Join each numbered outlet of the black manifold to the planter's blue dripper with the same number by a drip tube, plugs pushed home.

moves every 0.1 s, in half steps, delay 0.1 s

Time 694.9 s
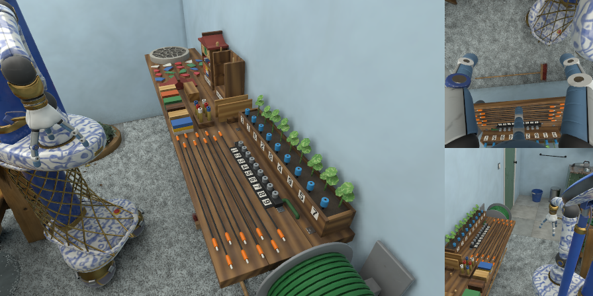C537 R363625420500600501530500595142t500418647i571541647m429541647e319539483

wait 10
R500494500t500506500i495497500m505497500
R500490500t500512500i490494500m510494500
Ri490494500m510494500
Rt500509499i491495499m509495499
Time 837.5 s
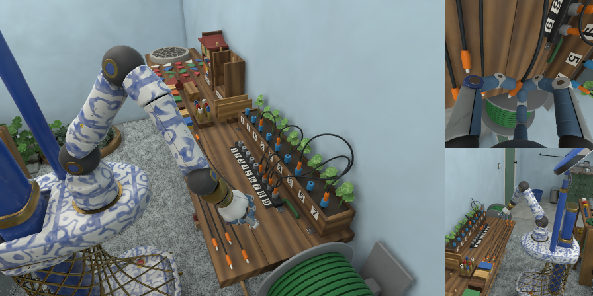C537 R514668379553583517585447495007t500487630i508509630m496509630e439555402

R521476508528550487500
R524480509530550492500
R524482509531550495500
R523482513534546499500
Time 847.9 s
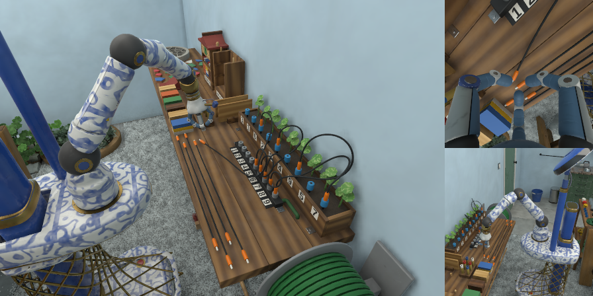C537 R470663500515599498423510437024t500480633i517510633m483510633e434560437

R495552506508502520500e561548485
R498544504505502509500e542536491
R500534500e524524496
R501520498
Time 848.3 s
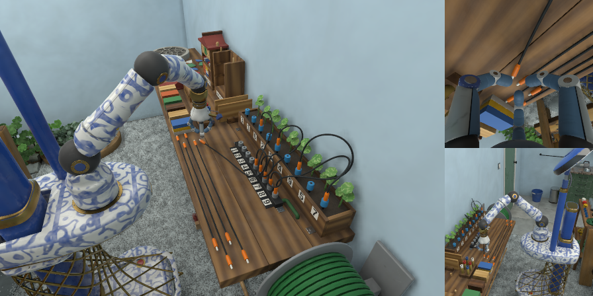C537 R468674502497600503421500439024t500480633i517510633m483510633e447570434

hold
hold
hold
R499514502492490507500e523532509
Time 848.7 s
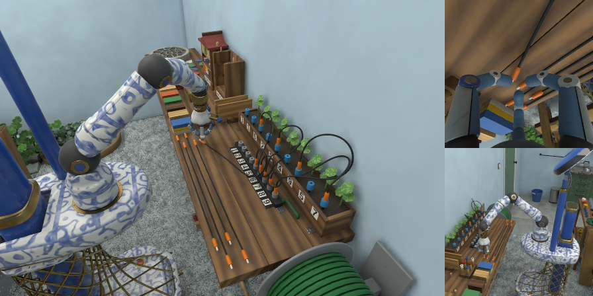C537 R468676502497600504420500440024t500480633i517510633m483510633e448571434

R498528504485482517500e541562517
R500538504484482519500e537570524
R499538502486484515500
R497532501
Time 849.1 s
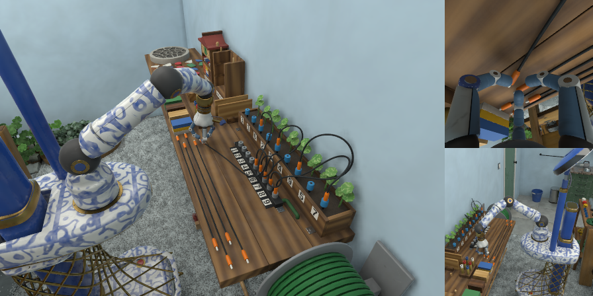C537 R468682503486599494428486432024t500480633i517510633m483510633e454581437

R499526502
R500514500
R500504500500500500500
hold
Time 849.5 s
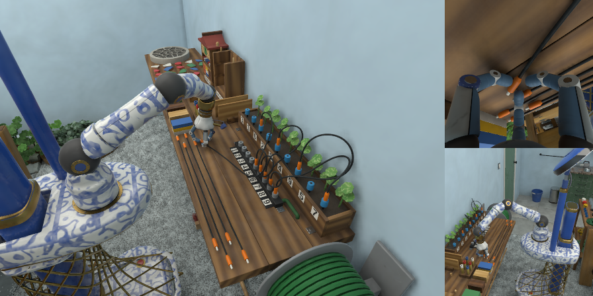C537 R468686503484598491430483430024t500480633i517510633m483510633e456587440

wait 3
R500502500
hold
R500502500t500502500i498498500m503499500
Rt500504500i496497500m505497500
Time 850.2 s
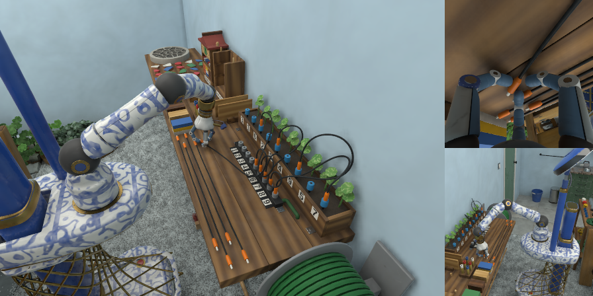C537 R468687503484598491431483430024t500480633i517510633m483510633e456587440

Rt500504500i496497500
Rt500504500i495497500m505497500
Rt500499500i495498500m505497500
R498502499i498499500m500500499
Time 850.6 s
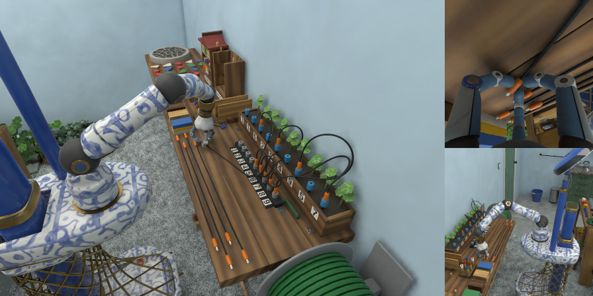C537 R468687503484598491431483430015t500483633i513508633m487508633e456587440

Rt500503498i497498497m503498497
Rt500506497i495497496m505497496
Rt500507496i494496495m507495495
R501502498t500506497
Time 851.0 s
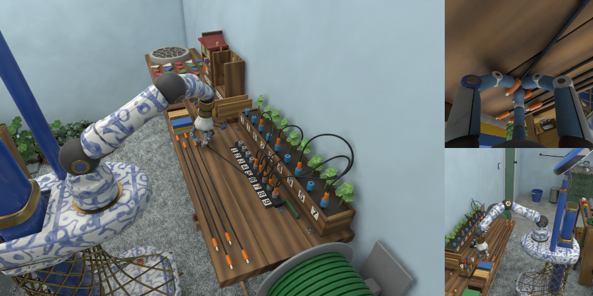C537 R467687503484598491430483430012t500483632i511507632m490507632e456587440

hold
R500502500i495495496m503495497
hold
Rm504495496
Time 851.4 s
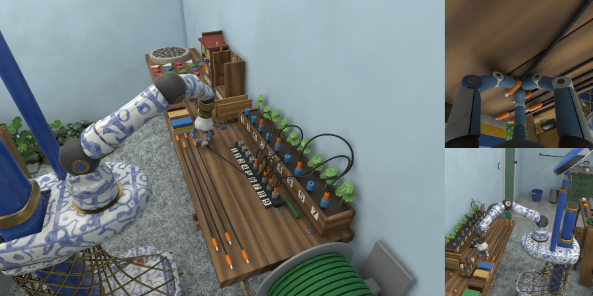C537 R468687503484598491431483430010t500484632i510507632m492507631e456587440

hold
hold
R500488500t500512493i487491489m512491489
R502472501t500519486i478486478m521486478
R503448499503498499500t500524481i474483469m525483470
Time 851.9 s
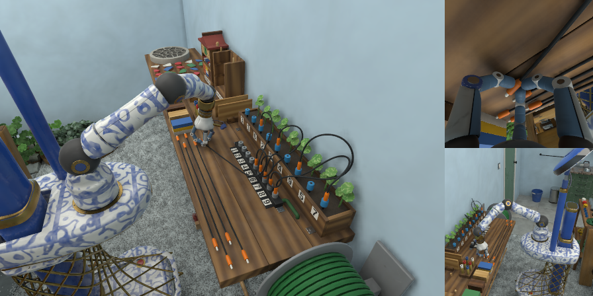C537 R468686503484598491431483430008t500485631i508508631m494508631e456587440

R504426500503496499500i475482469
R506406501503494499500t500523483m523482470
R509392500503492499500
R519384489502490501500i474482469m523481470
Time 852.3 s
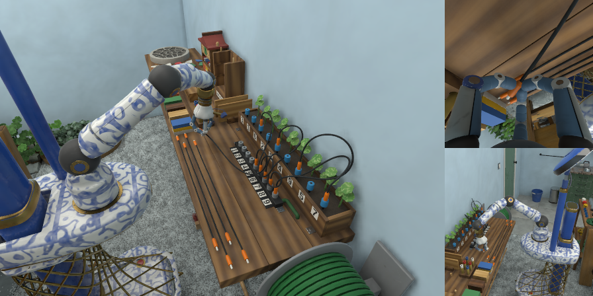C537 R469669503486599493433485428006t500487630i508508631m496508631e453580436

R529382476502486501500e495472464
R543390461498486499500e500478462
R556404443496486498500
R565420429493484497500t500523482i473481468m523481468
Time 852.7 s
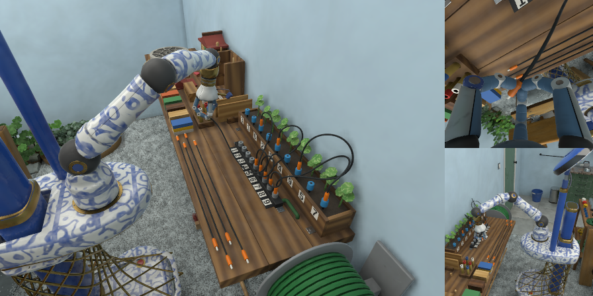C537 R476646497487599492440486422006t500487630i508508631m496508631e451572429

R572430419489482495500
R576438416486480493500
R576442416481480493500
R576440415477478491500
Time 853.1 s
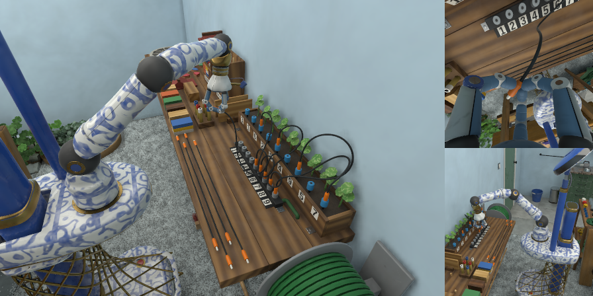C537 R491631480492598483450482415006t500487631i508508632m496508631e451569423

R576440415475478488500
R576440415472478484500
R576440416468478483500
R575442418467476480500
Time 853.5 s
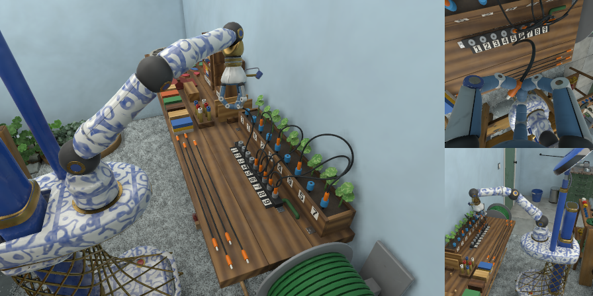C537 R507618462504594467461471413006t500487631i508508632m496508631e451569423

R575442418466476479500
R575440418465478476500
R575440418464478474500
R576440416463478471500
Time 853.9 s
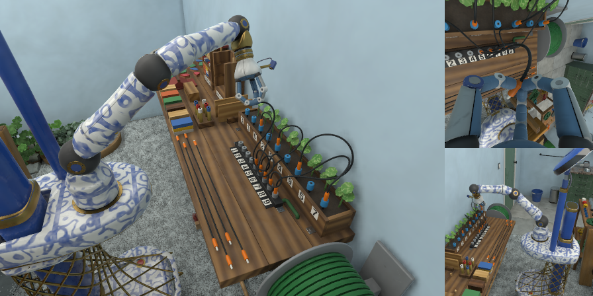C537 R523605444524582448470456416006t500487631i508508632m496508631e450568423

R576438415462480468500
R577438417465480466500
R577442417470480466500
R578452416472480466500
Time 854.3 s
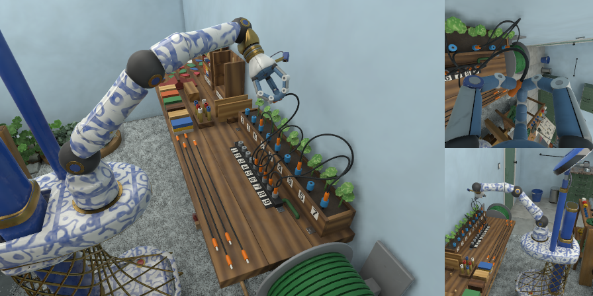C537 R540592427548560436470442424006t500487631i508508632m496508631e447563418

R578472416474482466500
R572522428480484468500
R561572443485484471500
R546606464490482471500
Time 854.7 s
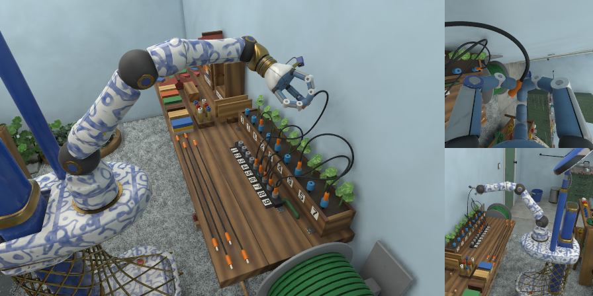C537 R556590410566537434465438430006t500487631i508508632m497508631e445560410

R529616481493480468500
R518606491499472464500
R513592491507464461500
R511580490516460466500
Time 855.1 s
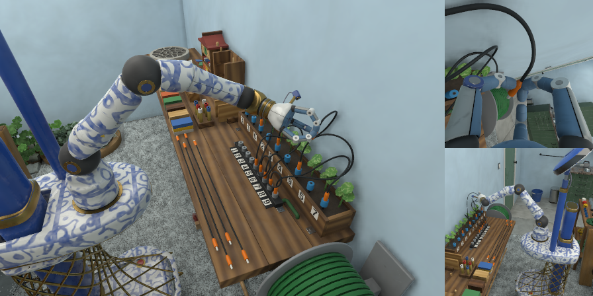C537 R562611406583516446462445426006t500487631i508508632m497508631e448563406

R510574494525456472500
R512568494530452479500
R512564494532450484500
R510558494531450491500e513536413
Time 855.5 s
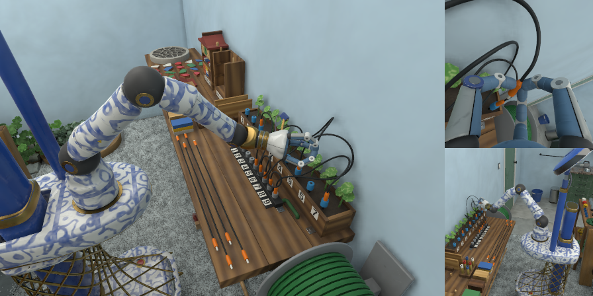C537 R565626406597506477480466408006t500487631i508508632m497508631e451566397

R509554495529450494500e510544405
R509550495528448498500
R511550496525448499500
R511550496520456501500
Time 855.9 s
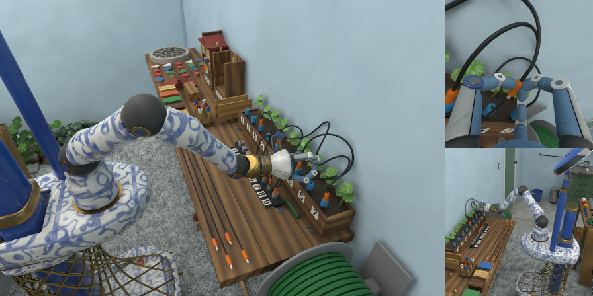C537 R566638407599504513514487402006t500487631i508508632m497508631e453575378

R509548495513468502500
R507540499506482501500
R504530500
R503516499
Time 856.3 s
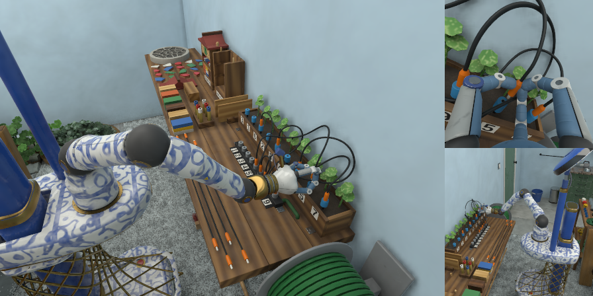C537 R568647407595503533533496406006t500487631i508508632m497508631e455587366

hold
hold
hold
hold
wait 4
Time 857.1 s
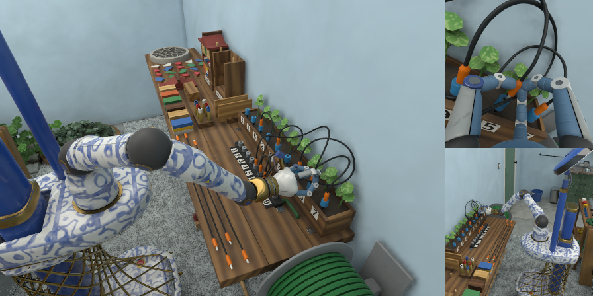C537 R568649407594503533533495406006t500487631i508508632m497508631e456589366

hold
hold
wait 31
R504502506
R506504512
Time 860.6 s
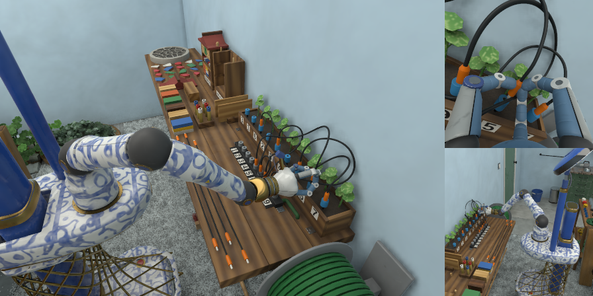C537 R568649407594503533533495406006t500487631i508508632m497508631e456589366

R505506509
R501506503
R498506495
R495502491
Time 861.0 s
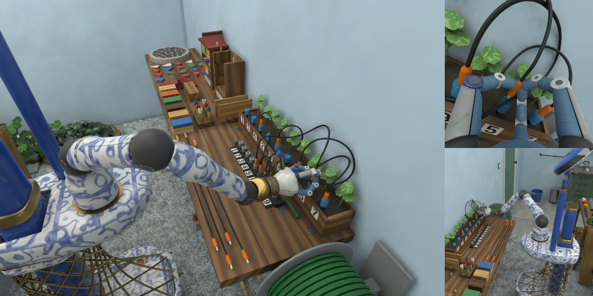C537 R569650408594503533533495406006t500487631i508508632m497508631e457590367

R493500488
R494500488
R495500491
hold
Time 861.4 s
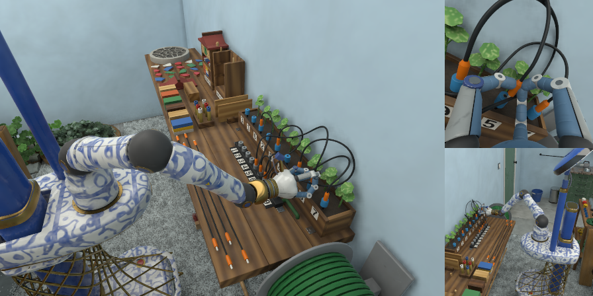C537 R568650406594503533533495406006t500487631i507508632m497508631e456590365

R501496503
R504494506
R504492511
R506492512
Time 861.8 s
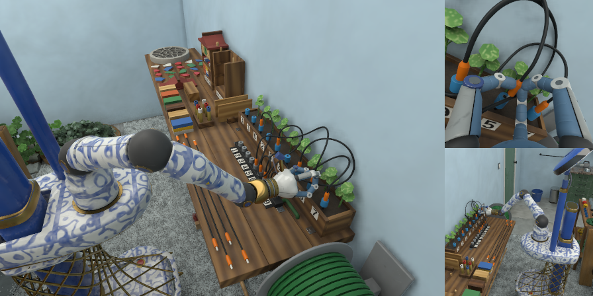C537 R568650407594503533533495406006t500487631i507508632m497508631e456589365

hold
R501498503
R500498500
hold
hold
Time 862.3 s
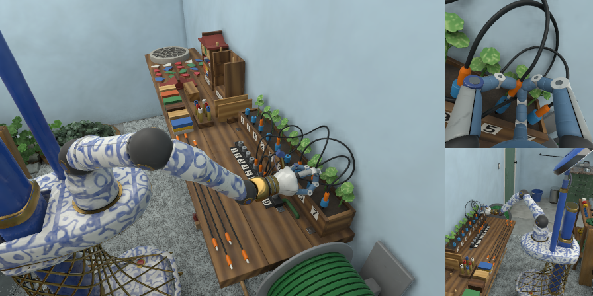C537 R569649408594503533533495406006t500487631i507508632m497508631e456589366

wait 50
Rt500524481i473481467m523480467
hold
R501498498
R503494490
R506490483
R509492476
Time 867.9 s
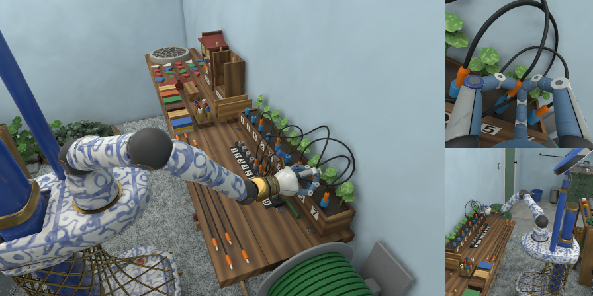C537 R569648407594503533533495406006t500487631i508508632m497508631e456589366

R509500476
R509510482
R507516490
R504516500
